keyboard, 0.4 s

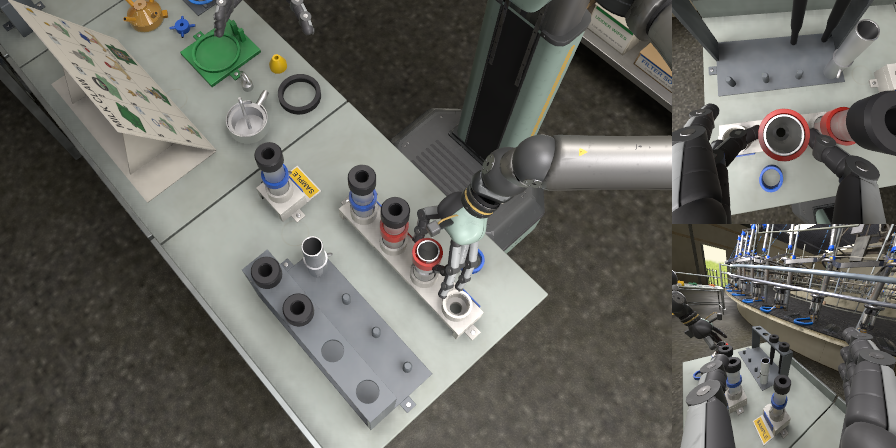R -172 857 712, 3 7 -100, -98 -21 -5, 126, tips 0 -75 145, 23 74 147, 0 74 147, -23 74 147. L 106 1092 381, -46 85 -25, -48 0 88, 47, tips 0 33 144, 23 -79 145, 0 -31 146, -23 -77 145. Base. Camera 1256, -5 93 37, 100 6 0

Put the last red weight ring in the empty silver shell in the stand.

L> f33 s1 x15 thumb 0 22 8 index 0 1 0 middle 0 -30 16
